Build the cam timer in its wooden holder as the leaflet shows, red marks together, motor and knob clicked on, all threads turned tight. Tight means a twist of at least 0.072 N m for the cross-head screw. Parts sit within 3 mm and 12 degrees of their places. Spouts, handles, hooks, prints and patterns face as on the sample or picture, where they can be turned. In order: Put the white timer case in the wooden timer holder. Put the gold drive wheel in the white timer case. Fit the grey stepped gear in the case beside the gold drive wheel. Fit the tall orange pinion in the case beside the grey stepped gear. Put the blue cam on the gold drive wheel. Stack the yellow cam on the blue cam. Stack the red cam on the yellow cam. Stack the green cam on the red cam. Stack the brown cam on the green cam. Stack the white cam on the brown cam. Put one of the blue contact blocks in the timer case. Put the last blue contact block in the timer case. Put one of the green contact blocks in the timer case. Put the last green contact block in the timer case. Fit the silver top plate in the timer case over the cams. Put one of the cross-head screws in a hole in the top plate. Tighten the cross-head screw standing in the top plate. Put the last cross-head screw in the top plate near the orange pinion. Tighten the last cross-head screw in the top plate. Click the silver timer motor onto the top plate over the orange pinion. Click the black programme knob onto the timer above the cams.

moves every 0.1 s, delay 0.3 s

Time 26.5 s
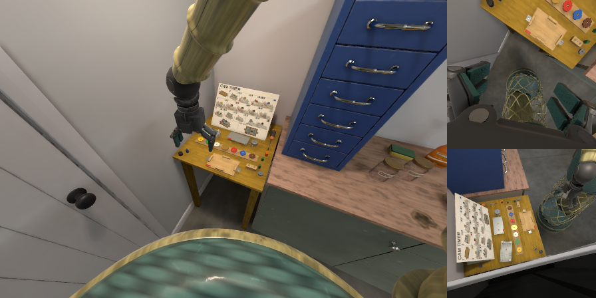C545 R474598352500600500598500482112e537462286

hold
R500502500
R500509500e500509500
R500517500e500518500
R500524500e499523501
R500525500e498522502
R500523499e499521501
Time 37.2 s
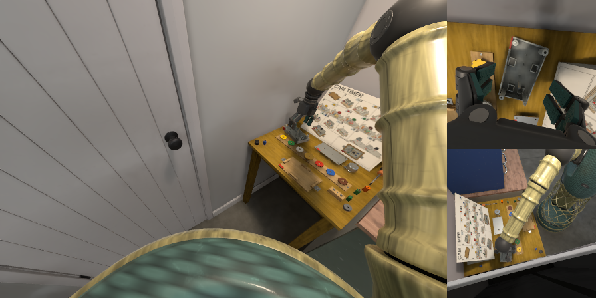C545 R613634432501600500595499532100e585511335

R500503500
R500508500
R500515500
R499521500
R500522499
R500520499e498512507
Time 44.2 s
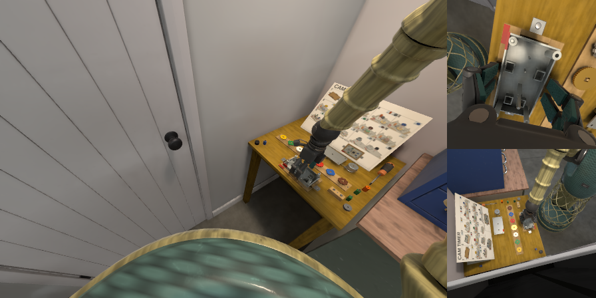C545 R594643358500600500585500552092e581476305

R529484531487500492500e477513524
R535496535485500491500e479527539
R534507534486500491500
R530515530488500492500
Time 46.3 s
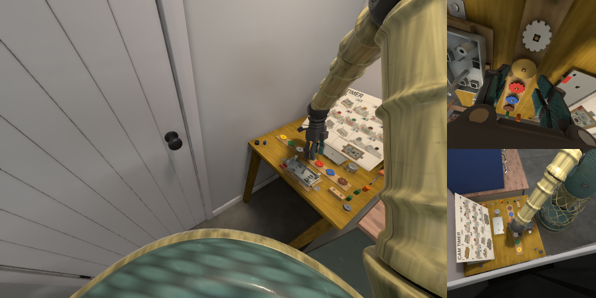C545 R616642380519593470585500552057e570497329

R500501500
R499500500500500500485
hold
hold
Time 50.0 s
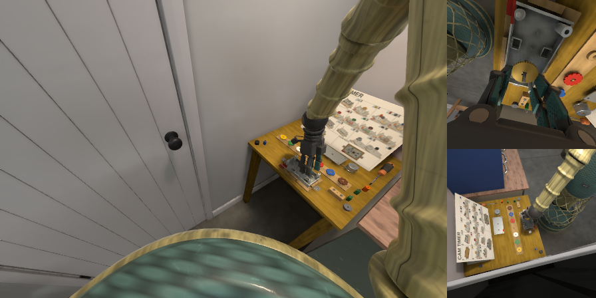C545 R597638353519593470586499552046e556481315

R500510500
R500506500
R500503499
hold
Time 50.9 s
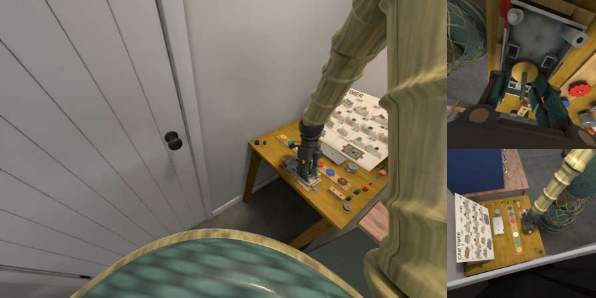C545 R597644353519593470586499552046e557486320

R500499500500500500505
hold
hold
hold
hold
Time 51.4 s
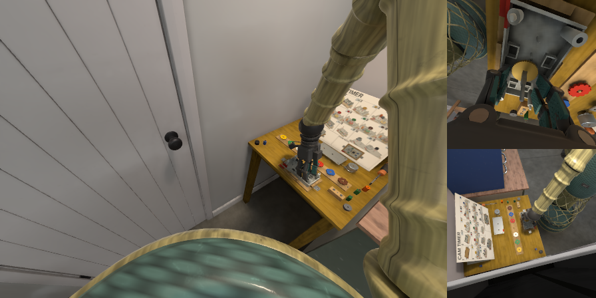C545 R597644353519593470586499552051e557485320

R499497500
R500493500
R500485500
R500474499
R502467496501500501500
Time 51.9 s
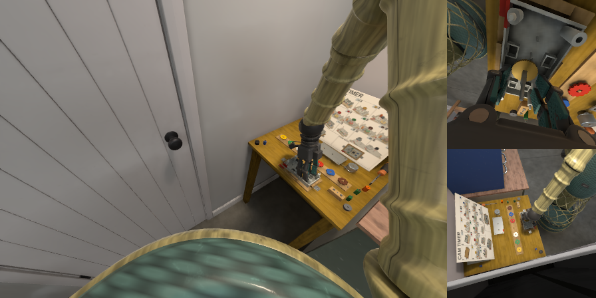C545 R597643353519593470586499552051e557485319

R507465490502500502500e505475471
R515476480504500503484e515476470
R523494469507500504500
R529508463508500505500
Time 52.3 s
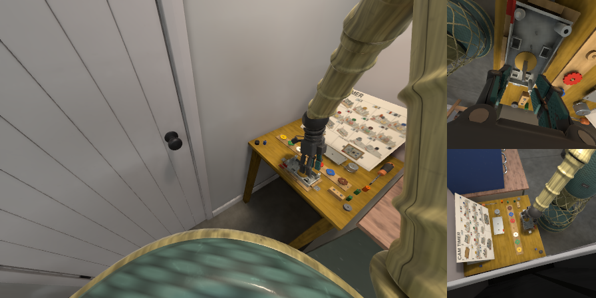C545 R598632352518594471586499552051e558476309

R530513461508500506500
R529514462508500506500
R527514463508500505500
R525514465508500504500
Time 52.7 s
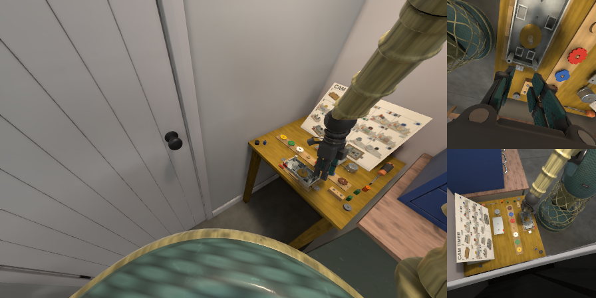C545 R610631336511598483586500552035e575469297

R524515468507500504500
R521515472506500503500
R517515478505500503500
R510514485503500502500
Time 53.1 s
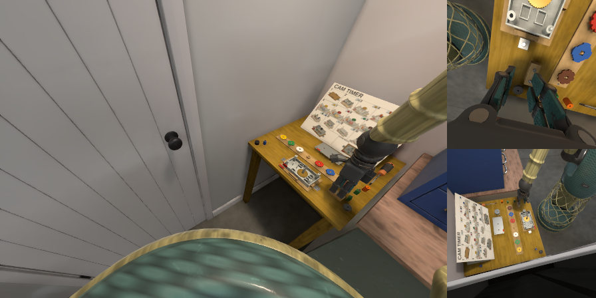C545 R620637323504600493586500552035e597469285

R505512493
R501508498
R500503500
hold
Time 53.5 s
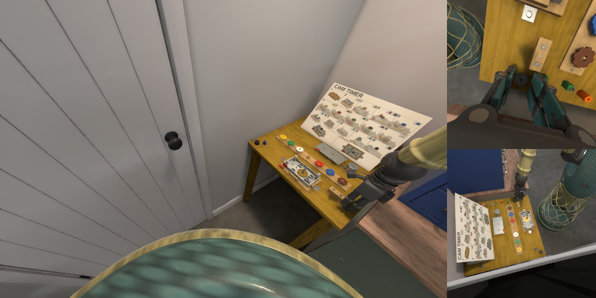C545 R626644314500600500585500552035e610472281

hold
hold
R499500501
hold
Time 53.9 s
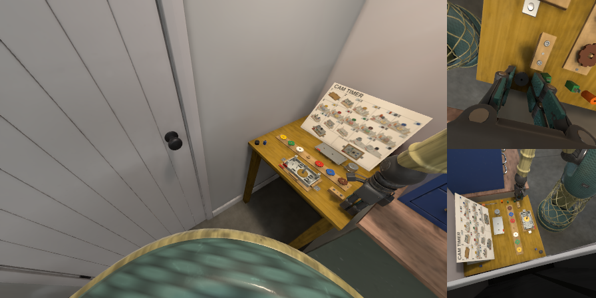C545 R627645314500600500586500552035e610473282

hold
hold
R499502501
R499504501
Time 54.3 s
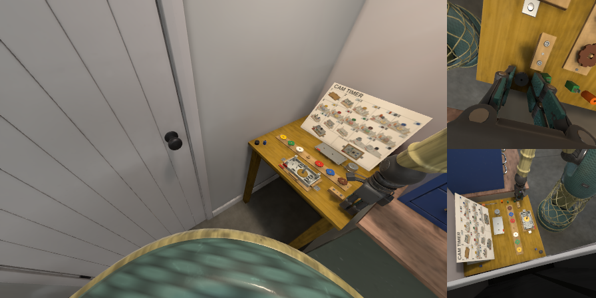C545 R627645314500600500586500552035e610473282

R499506501
R499505501
R499503500
hold
hold
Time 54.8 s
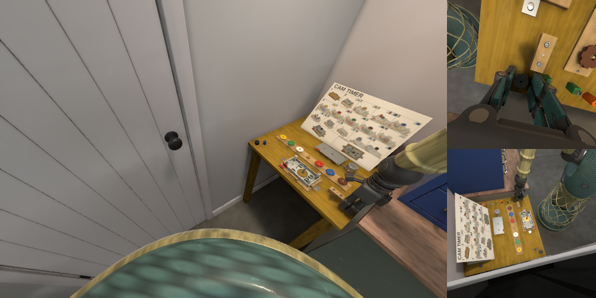C545 R626647315500600499586500552035e610474284

R500499500501500500485
hold
hold
R499500500
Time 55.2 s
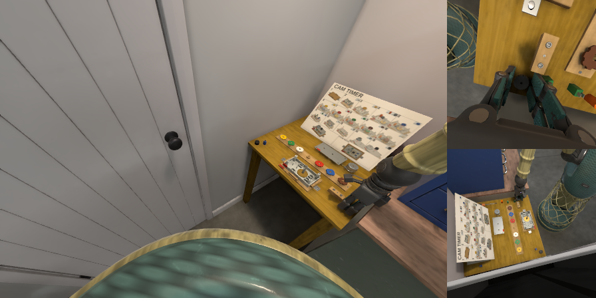C545 R626647315500600500586500552035e611474284

hold
R500495500500500500495
R500490500
R497485503500501500500
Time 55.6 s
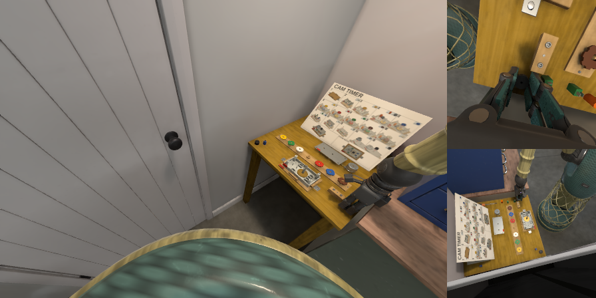C545 R626647315500600500586500552024e611474284

R493482508
R488479517499502500500
R482478524499504500500
R476478531500505500500
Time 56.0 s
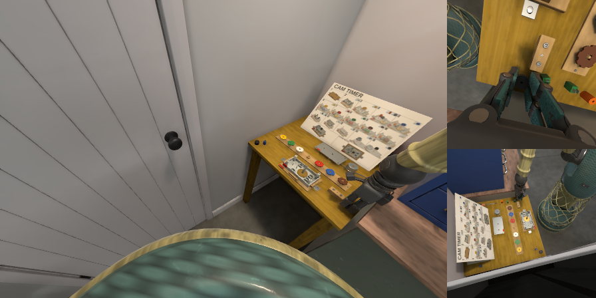C545 R625642316500600500586500551024e608470280

R473479537501505500500
R472481539500506500500
R471483539500506501500
R471485539501506501500
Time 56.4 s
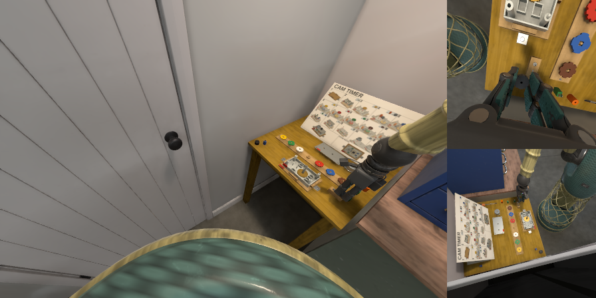C545 R617633327500600500589500546024e595466282

R472487538501506500500
R472490537500505500500e472502516
R473493536500505501500e475504517
R476500533501505501500e480507519
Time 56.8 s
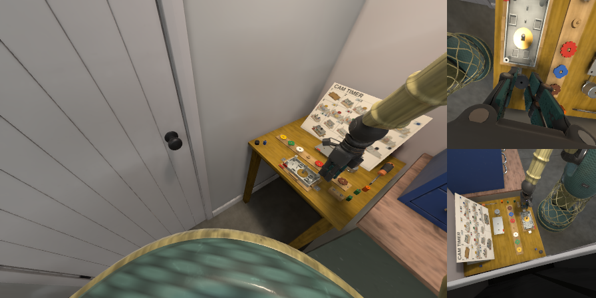C545 R605626344500600500593500538024e583465287

R479506529501504500500e484510520
R485514520500503500500
R492521512500502500500
R497523505
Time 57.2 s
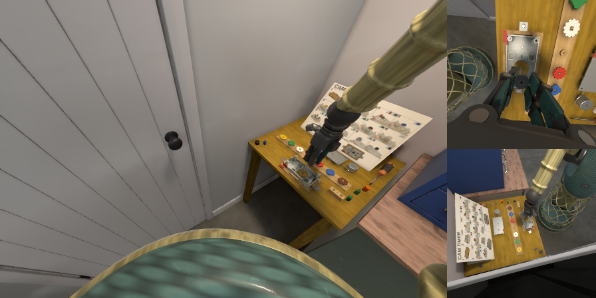C545 R594624359500600500595500531024e573468296

R499521501
R500517499
R500512499
R500507499
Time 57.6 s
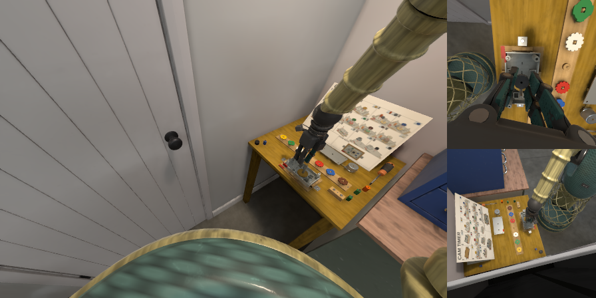C545 R590633364500600499596500528024e573474304

hold
hold
hold
hold
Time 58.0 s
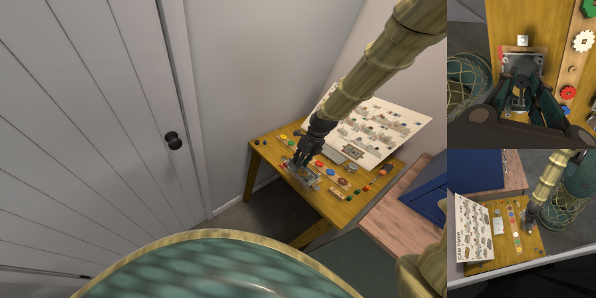C545 R591638363500600500596500529024e574476306

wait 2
R501502500501500500500
R501505500
R501507500501501501500
R500507500
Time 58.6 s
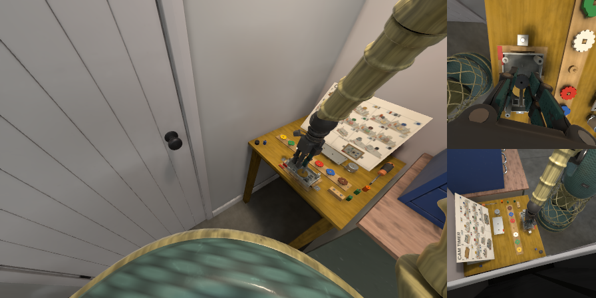C545 R591638364500600500596500529024e574476306

R500507499
R499507500
R500507500
R500505500
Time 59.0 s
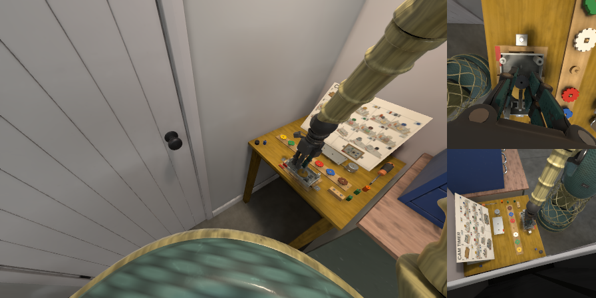C545 R591641363499600501596501528024e576477308

R500503500
hold
hold
hold
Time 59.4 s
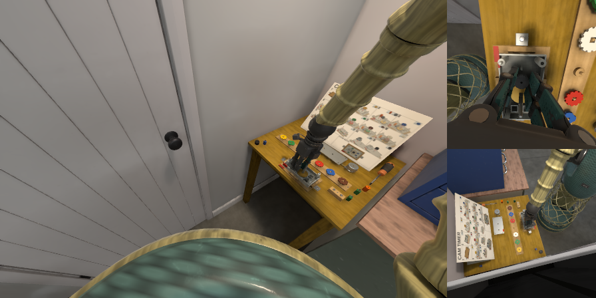C545 R591643363499600501596500528024e577479310

R500500499500500500510
R500500499500500500506
R500499500
R499499501
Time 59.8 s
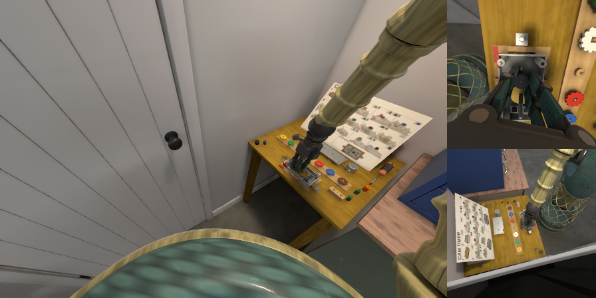C545 R591643363499600501596500528031e577479310

R499497500
R500492500
R500482500
R499471500
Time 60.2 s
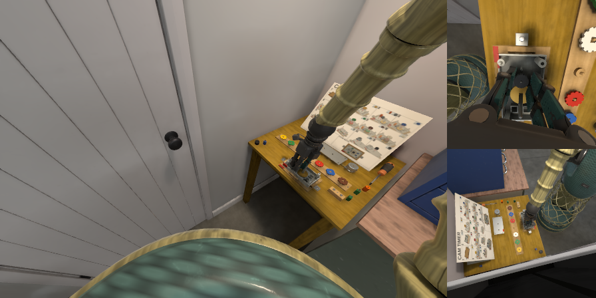C545 R591643363499600501596500528031e577479309

R503466498500504500500
R511468495500513500500
R519477493500521500497
R524489491500527500500
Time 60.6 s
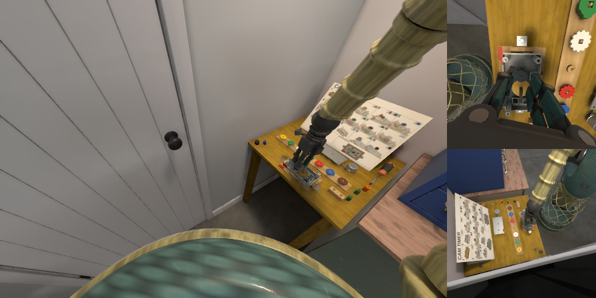C545 R592630363499600501597500523031e575472302

R525497490499529500500
R526501490499530500500
R527502490500530500500e492503507
R527503489500530500500e492504509
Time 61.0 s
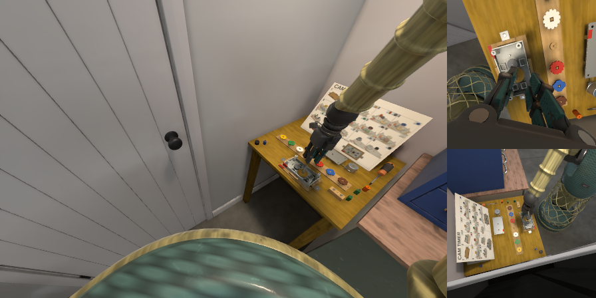C545 R601626359500600501599501488027e572469298

R526503489499530500500e495505509
R525503490499530499500e497506509
R526504490500530499500e497507510
R526505490500530500500
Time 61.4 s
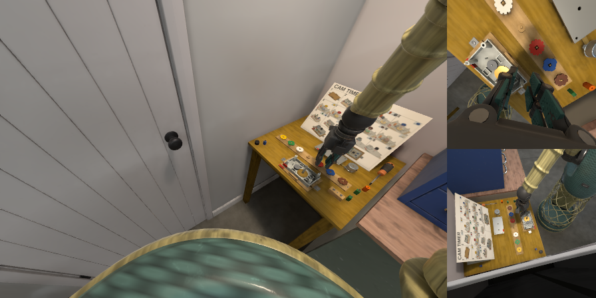C545 R613627355499600501584501446027e570471301

R526505490500530500500
R526505490499530500500
R526505489499530500500
R526505490500530499500
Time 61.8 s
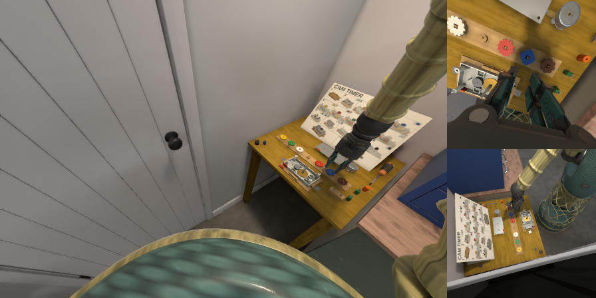C545 R624629350500600501551501414027e571474305

R526506489500530499500
R525506489500530500500
R525507490499530500500
R526507490499530500500
